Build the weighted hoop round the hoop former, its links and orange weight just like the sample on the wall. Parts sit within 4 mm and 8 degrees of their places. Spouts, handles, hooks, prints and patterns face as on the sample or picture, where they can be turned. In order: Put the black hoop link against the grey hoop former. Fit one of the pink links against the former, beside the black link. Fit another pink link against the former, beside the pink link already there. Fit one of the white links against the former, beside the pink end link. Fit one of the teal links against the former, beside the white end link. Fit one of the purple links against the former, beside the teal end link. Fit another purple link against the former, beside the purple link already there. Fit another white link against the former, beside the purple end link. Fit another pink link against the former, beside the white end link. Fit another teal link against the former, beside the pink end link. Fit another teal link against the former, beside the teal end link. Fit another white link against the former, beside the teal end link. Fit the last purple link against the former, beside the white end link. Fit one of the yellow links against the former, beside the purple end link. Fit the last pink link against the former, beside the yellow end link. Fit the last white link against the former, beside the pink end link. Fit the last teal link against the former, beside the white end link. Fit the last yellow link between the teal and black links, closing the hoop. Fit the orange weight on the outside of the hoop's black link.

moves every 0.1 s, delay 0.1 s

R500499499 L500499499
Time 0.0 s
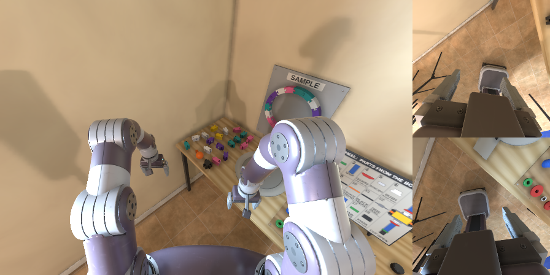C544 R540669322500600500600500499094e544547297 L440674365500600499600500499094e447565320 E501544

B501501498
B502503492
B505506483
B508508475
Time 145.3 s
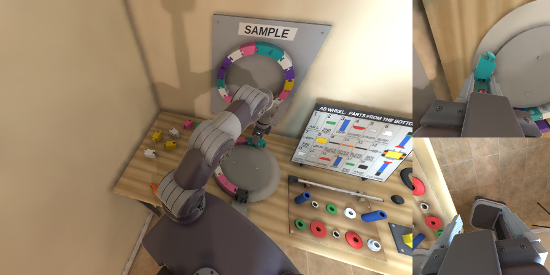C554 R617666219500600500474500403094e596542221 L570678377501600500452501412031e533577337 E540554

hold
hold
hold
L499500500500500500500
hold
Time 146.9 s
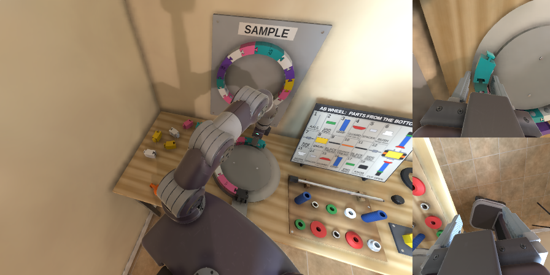C554 R617666219500600500474500403094e596542221 L570678376500600500452500412047e533577337 E540554

L496480491500501500500
L492493480
L491506480
L495511489
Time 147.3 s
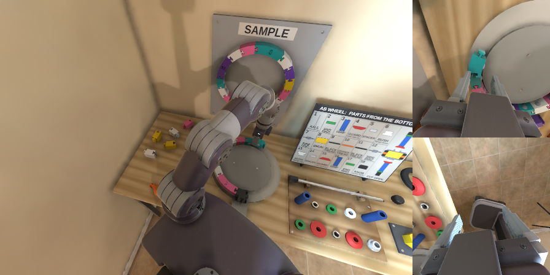C554 R617666219500600500474500403094e596542221 L568674370500600501451501413047e532571333 E540554

L498514497
L499516500
L498518500
L498517500
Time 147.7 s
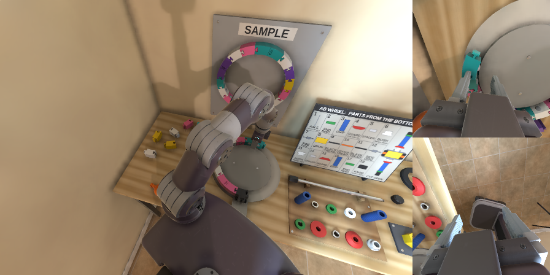C554 R617666220500600501474501403094e596542222 L568679370500600501451501413047e533573334 E540554

L498514500
L498511500
L499509500
L499510500
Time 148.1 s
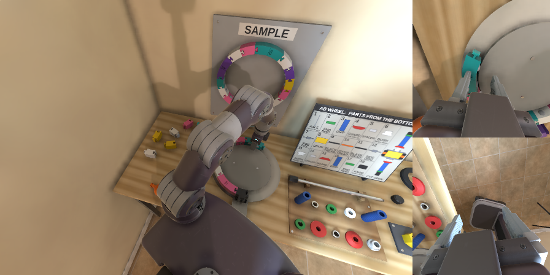C554 R617666220500600501474501403094e596542222 L568681371501600502452502413047e534575335 E540554

L499505500
L499496500
L495490500498496501500
L488486500499491500500
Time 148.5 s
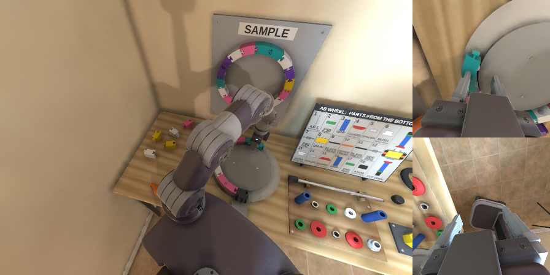C554 R617666219500600500474500403094e595542221 L567679370500600501453500412047e532574333 E540554

L477486498499484500500
L468487497499477500500
L459489496500469500500
L451492496500463500500
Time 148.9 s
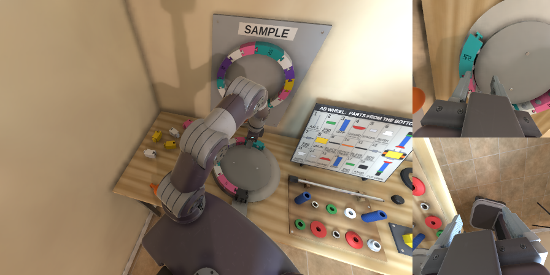C554 R617666219500600500474500403094e596542221 L554674369500600500485500401047e525566333 E540554

L446495496499459500500
L444497496499458500500
L444498496500457501500
L444499496500458501500
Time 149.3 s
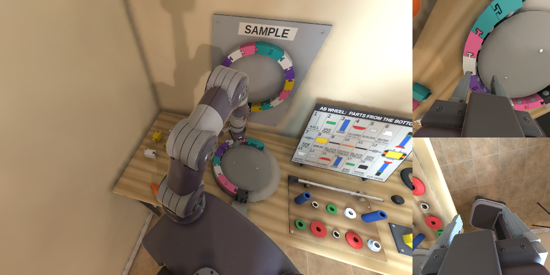C554 R617666219500600500474500403094e596542221 L532673367501600500544500410047e512559333 E540554

L444499496500458501500
L444499495499458500500
L444500496499458500500
L444500496500457501500
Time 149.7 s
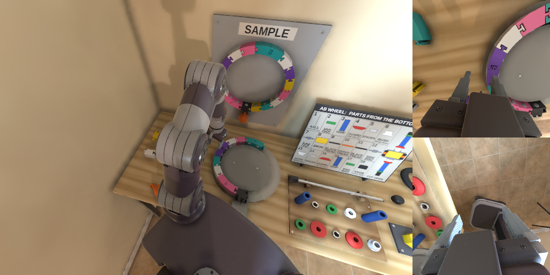C554 R617666219500600500474500403094e596542221 L509673365501600500588499452047e499555333 E540554

L444499496500457501500
L444499495500458501500
L444500495500458501500
L444500496500458501500
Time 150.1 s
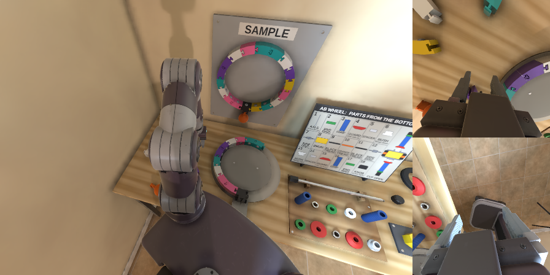C554 R617666219500600500474500403094e596542221 L486673364501600500599499513047e485554332 E540554

L444500496500458501500
L444500496499458501500
L444500496499457501500
L444499496500457501500
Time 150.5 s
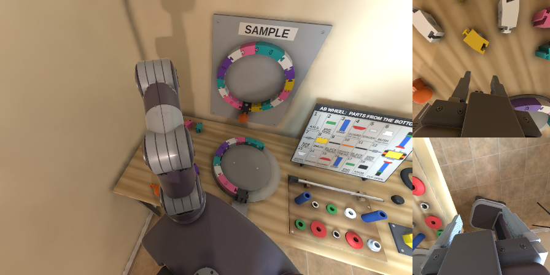C554 R617666219500600500474500403094e596542221 L463673362501600500573500568047e472555331 E540554

L446500496500459501500
L450501495500462501500
L457503496500468501500
L465506497500474501500
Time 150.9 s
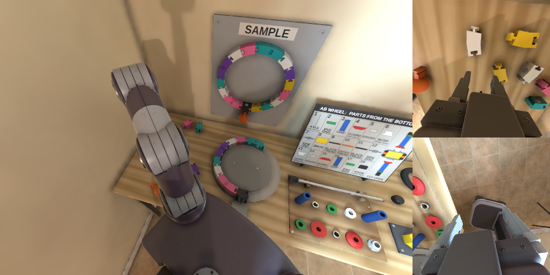C554 R617665219500600500474500403094e596542221 L442674360501600500526500596047e460557330 E540554

L475507498500481501500
L484507499500488501500
L491505500500494501500
hold
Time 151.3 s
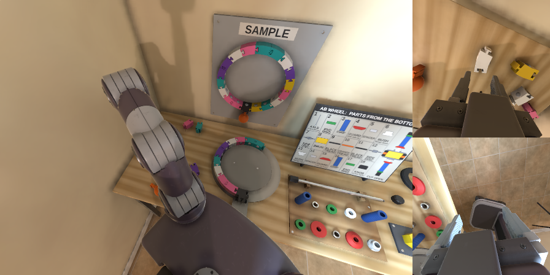C554 R617665219500600500474500403094e596542221 L435677360501600500506500600047e455560330 E540554

hold
hold
L500505498500501500500
L499511497
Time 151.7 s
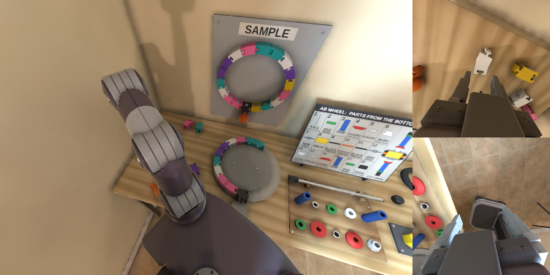C554 R617666219500600500474500403094e596542221 L434678360500600500507500600047e454561331 E540554

L499514498500501500500
L500515499
L501513499
L500509499
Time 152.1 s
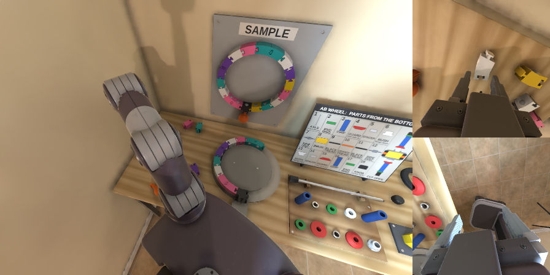C554 R617665219500600500474500403094e596542221 L434684359500600500508500600047e452565333 E540554

L500504500
hold
hold
hold
L500499499500500500460
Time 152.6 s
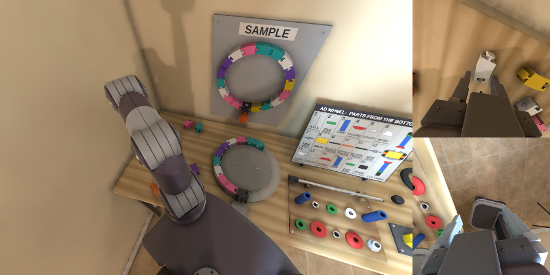C554 R617666219500600500474500403094e596542221 L434685359500600500508500600047e452566333 E540554

L500499499500500500460
L500499500500500500468
hold
hold
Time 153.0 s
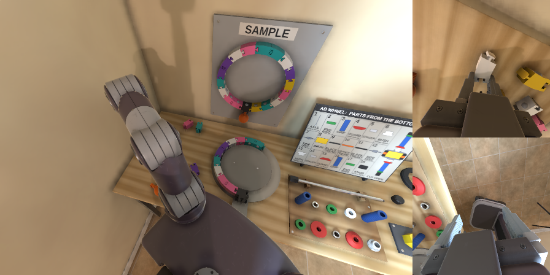C554 R617665219500600500474500403094e596542221 L434685359500600500508500600031e452566333 E540554

hold
L500495499
L500487499
L501478500
L502472500500501500500
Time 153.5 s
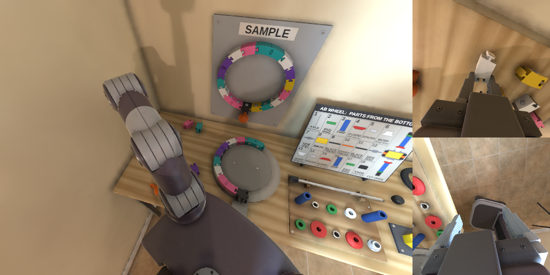C554 R617665219500600500474500403094e596542221 L434680359500600500508500600031e454563331 E540554

L507472500500505500500
L514476500500511500500
L525483502500519500500
L536489502500527500500
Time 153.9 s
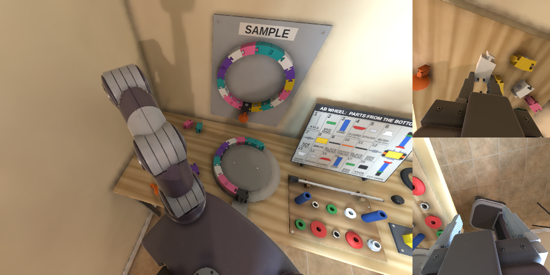C554 R617665219500600500474500403094e596542221 L440670359500600500523500597031e460555328 E540554

L544494502500533500500
L550497503500538500500
L554499503499541499500
L556500503499541499500
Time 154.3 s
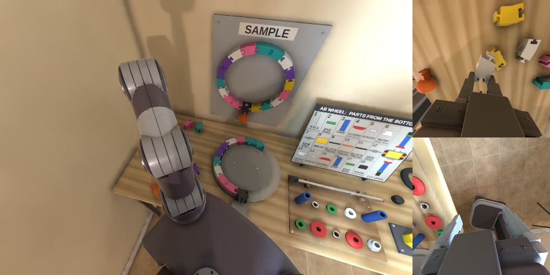C554 R617666219500600500474500403094e596542221 L460669361499600500570501572031e472552328 E540554

L556500503500541499500
L555500503500542499500
L555500503500542499500
L555500502500542499500
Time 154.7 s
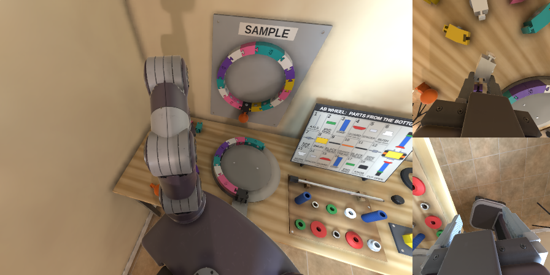C554 R617666219500600500474500403094e596542221 L483669362499600500598501519031e485551329 E540554

L556500502500542499500
L556500503500541499500
L555500503500541499500
L555500503500542499500
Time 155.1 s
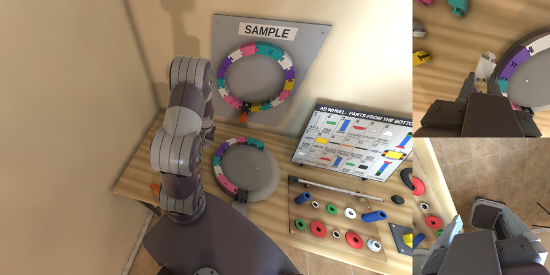C554 R617666219500600500474500403094e596542221 L506669363499600500591501459031e498552330 E540554

L555500503500542499500
L555500503500541499500
L555500503500541499500
L556500503500542499500
